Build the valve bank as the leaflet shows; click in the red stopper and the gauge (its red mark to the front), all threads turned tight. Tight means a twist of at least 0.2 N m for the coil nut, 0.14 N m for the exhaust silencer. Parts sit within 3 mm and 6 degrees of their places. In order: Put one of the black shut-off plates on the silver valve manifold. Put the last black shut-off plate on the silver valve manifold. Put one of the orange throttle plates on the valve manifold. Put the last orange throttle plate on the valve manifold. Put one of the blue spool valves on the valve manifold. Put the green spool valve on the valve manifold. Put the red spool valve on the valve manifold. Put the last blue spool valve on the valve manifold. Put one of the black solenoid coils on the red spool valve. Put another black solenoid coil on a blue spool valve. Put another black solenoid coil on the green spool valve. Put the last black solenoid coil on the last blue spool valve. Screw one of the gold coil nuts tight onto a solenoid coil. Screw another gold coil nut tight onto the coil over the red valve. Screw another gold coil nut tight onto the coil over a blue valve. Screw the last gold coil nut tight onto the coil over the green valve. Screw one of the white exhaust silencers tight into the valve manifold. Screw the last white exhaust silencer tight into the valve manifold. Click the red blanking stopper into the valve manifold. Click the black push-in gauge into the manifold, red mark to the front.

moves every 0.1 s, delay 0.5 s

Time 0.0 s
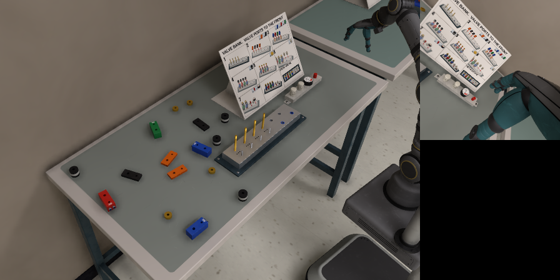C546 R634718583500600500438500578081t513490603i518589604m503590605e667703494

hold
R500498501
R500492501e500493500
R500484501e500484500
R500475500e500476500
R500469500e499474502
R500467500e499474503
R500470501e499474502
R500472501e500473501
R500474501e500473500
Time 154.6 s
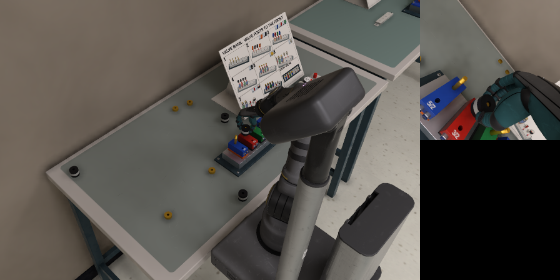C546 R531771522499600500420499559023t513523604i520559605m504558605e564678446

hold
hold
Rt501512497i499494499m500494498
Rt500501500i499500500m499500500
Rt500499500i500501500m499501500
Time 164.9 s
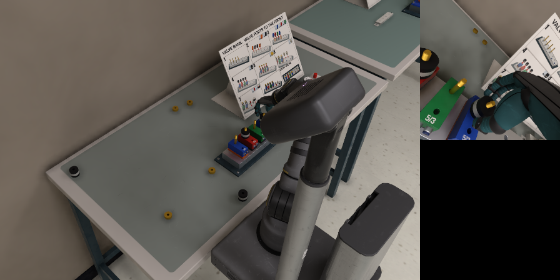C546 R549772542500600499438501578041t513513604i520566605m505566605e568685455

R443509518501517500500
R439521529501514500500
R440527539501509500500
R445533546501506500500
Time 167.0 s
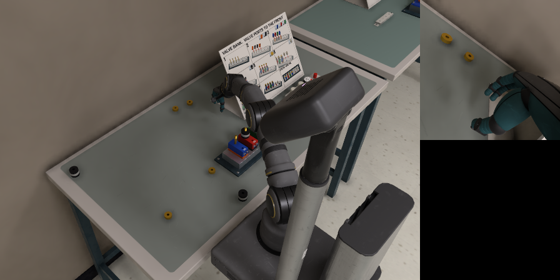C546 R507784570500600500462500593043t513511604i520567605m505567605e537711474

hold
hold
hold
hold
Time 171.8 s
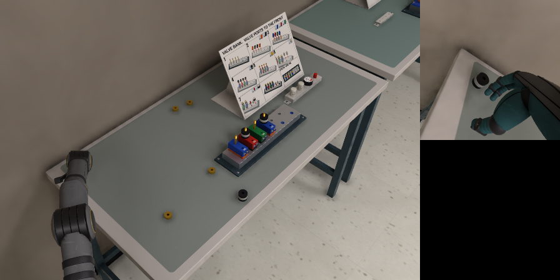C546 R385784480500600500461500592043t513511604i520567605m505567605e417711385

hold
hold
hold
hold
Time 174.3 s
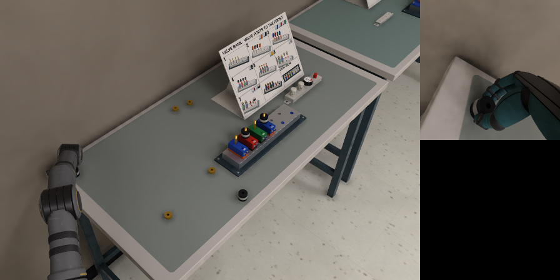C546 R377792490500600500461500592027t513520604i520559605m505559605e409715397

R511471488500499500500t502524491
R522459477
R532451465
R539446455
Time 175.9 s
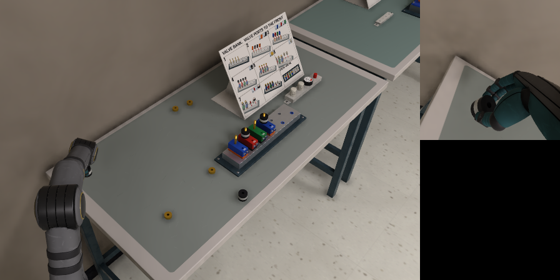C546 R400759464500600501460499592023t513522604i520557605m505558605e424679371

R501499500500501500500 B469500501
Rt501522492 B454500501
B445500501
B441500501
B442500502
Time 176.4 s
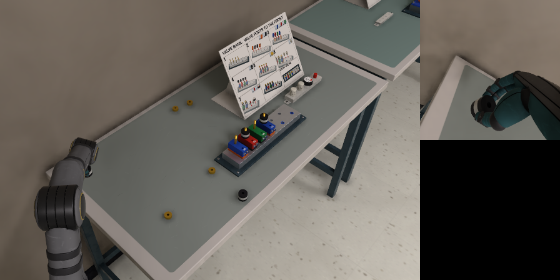C546 R401760463500600500460500592023t513522604i520558605m505558605e426679369

B449500502
B461501501
B478501500
R497501502
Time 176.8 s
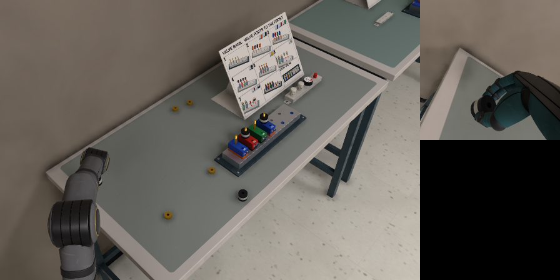C546 R414759450500600500461500592023t513522604i520557605m505558605e441679355

hold
hold
hold
hold
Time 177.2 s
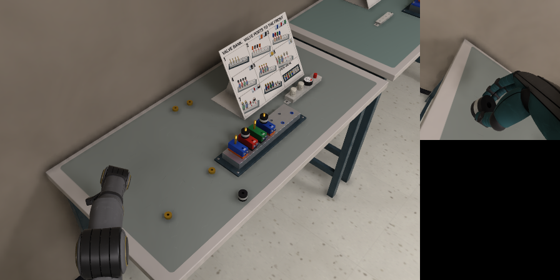C546 R428759437499600500460499592023t513522604i520557605m505558605e452679344

hold
hold
B500498500
B499493500
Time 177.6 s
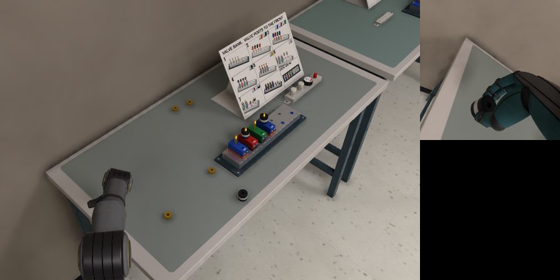C546 R428759437500600500460500592023t513522604i520557605m505558605e452679344

B498486500
B497478500
B497470500
B496462500
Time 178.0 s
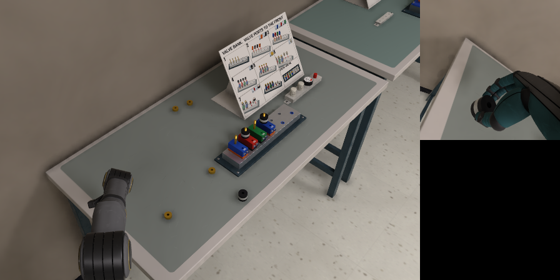C546 R428759436500600500460500592023t513522604i520557605m505558605e452679344

B495455500
B494448500
B493442500
B493438499
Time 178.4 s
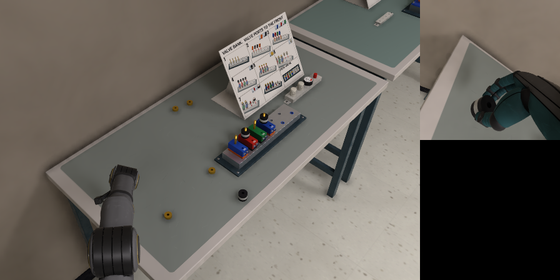C546 R434759442500600500460500592023t513522604i520557605m505558605e459679349

B492434499
B492430500
B491426500
B491424500
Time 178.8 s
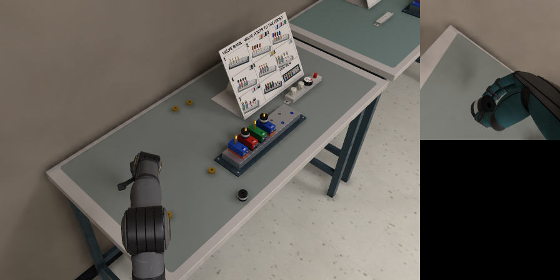C546 R449759455500600500460500592023t513522604i520557605m505558605e474679362

B491423500
B492423500
B492424499
B491426499
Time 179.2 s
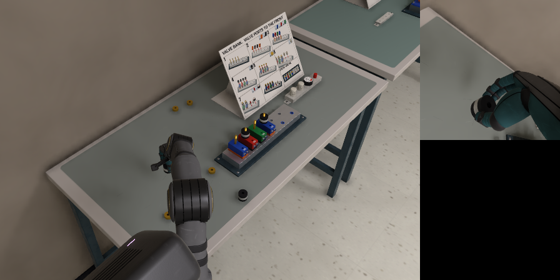C546 R471759473500600500460500592023t513522604i520557605m505558605e496679380

B491428500
B492431500
B493435500
B493440500
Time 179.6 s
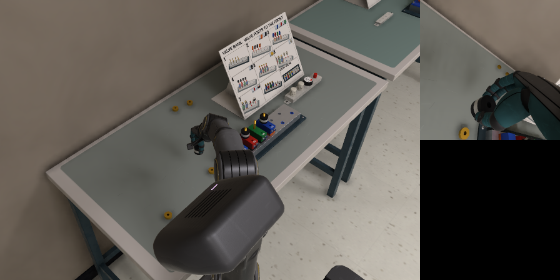C546 R495759494500600500461500592023t513522604i520557605m505558605e519679401

B494445500
B494451500
B495458500
B496465500
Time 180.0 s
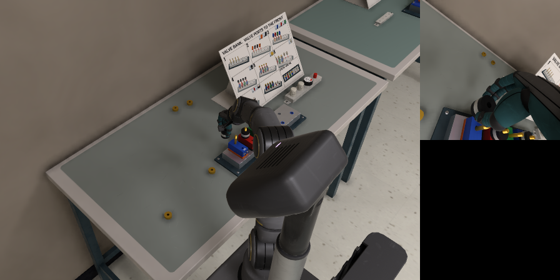C546 R517759512500600500461500592023t513522604i520557605m505558605e541679419

B497472500
B498480500
B499489500
hold
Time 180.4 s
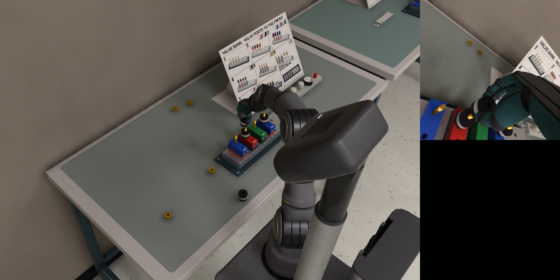C546 R533759526500600500461500592023t513522604i520557605m505558605e557679432

hold
hold
hold
hold
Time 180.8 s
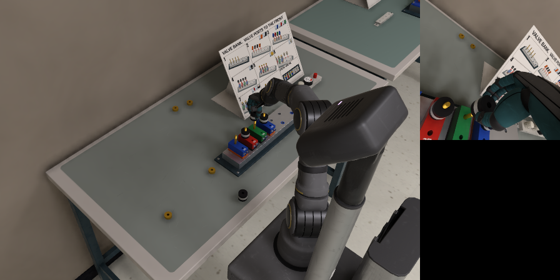C546 R540759531500600500461500592023t513522604i520557605m505558605e564679438

R501499501
R502499502500499500500
R503503503
R502506502500500500500
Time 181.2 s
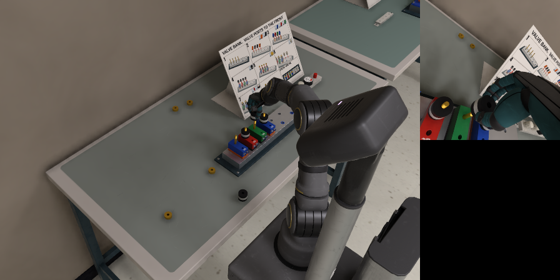C546 R539759531500600500461500592023t513522604i520557605m505558605e564679438

R501506501
hold
hold
hold
hold
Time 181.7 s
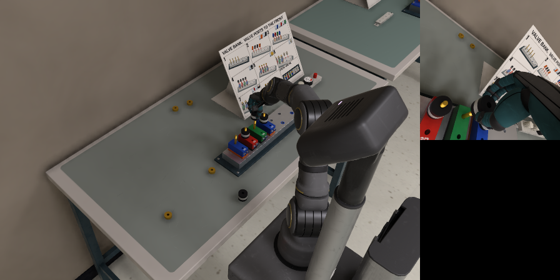C546 R540760532500600500460500592023t513522604i520557605m505558605e564680439

R500502500
R500504500500500501500
R500506500
R500506500
R499507500
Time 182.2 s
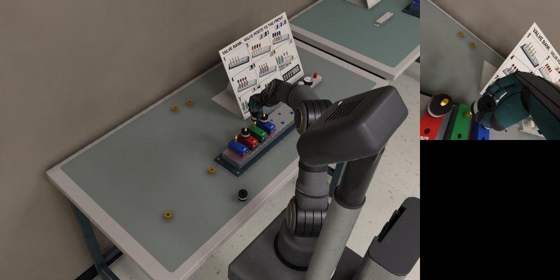C546 R540761532500600500460500592023t513522604i520557605m505558605e564680439

R500505500
R500503500
hold
R500500500
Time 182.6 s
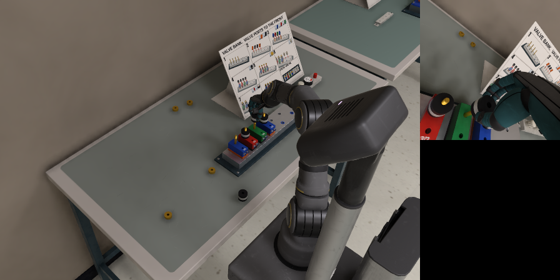C546 R540763532499600500460499592023t513522604i520557605m505558605e565680440

hold
hold
R500506500
R500513500
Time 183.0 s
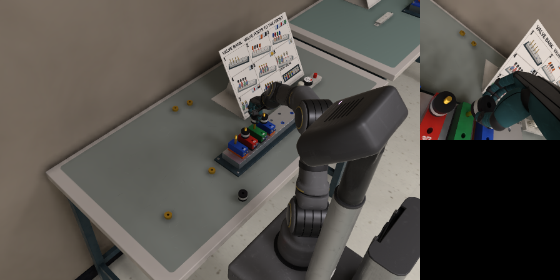C546 R540764532499600500460499592023t513522604i520557605m505558605e565681441

R500519500
R499520500
R499518500
R499515500
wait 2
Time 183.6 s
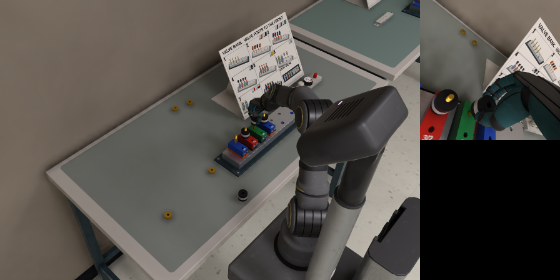C546 R540768532499600500460499592023t513522604i520557605m505558605e565682442

R500501500
hold
hold
hold
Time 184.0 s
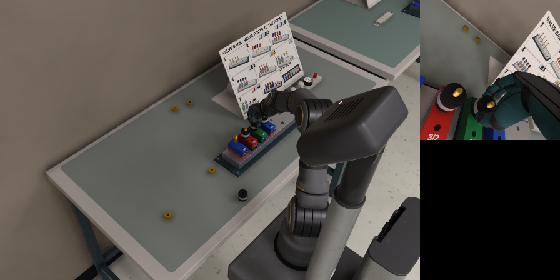C546 R540773532499600500460499592023t513522604i520557605m505558605e566683444

R500500500t501517495i499492498m500492497
Rt500506498i500497499m500497499
Rt500499500i500501500m500501500
Rt500499500i500501500m500501500
Rt500498500i499502500m500502500
Rt500498500i500502500m500502500
Rt500493500i500506500m500505500
Ri500506500
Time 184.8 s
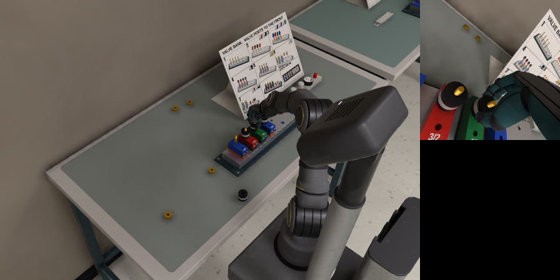C546 R540773532499600500460499592025t513521604i521559605m506559605e566683444

Rt500496500i500503500m500502500
R500497500t500497500i500501500m500501500
R500489500t500497500i500502500m500502500
R500477500
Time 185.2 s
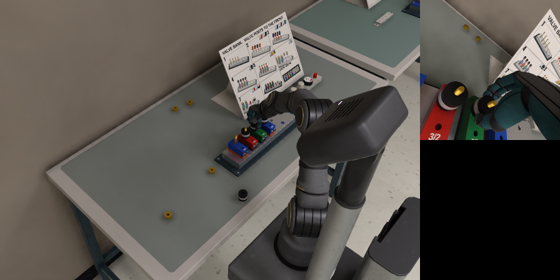C546 R540773532499600500460499592031t513518604i520562605m506562605e566683444

R498465497500498500500m500502500
R496457491500494500500
R491460477500485500500
R487469461500475500500
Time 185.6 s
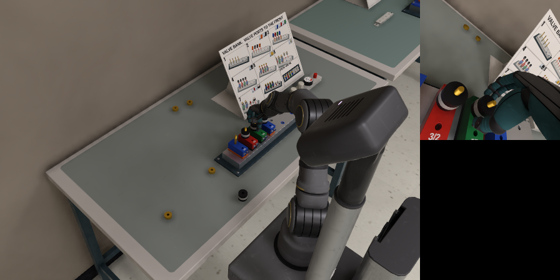C546 R540772532499600500460499592040t513513604i520566605m506565605e566683444

R484485444500464500500
R482498433500456500500
R482511428500451500500
R483520426500448500500
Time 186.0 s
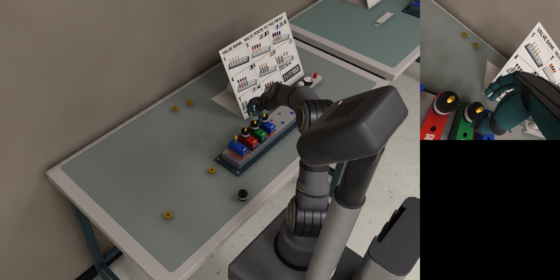C546 R539760529499600500455499589043t513511604i520567605m506567605e566679437

R485528427499447500500
R487533427499447500500
R488536430499449500500
R489538434499452500500
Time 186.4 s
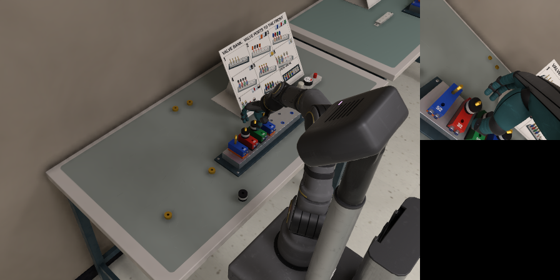C546 R534757509500600501421499561043t513511604i520567605m506567605e569674427

R491538444499459500500
R492536455499466500500
R495531469499477500500
R496526481499486500500
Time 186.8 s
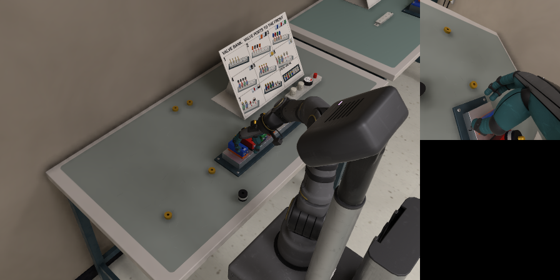C546 R529767485500600501400500507043t513511604i520567605m506567605e569674425

R498517490500493500500
hold
hold
hold
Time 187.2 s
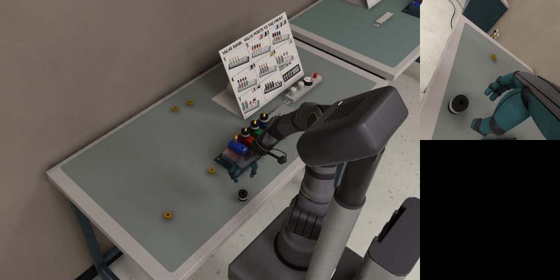C546 R527779469500600500406500466043t513511604i520567605m506567605e570676431

hold
hold
hold
R501508499
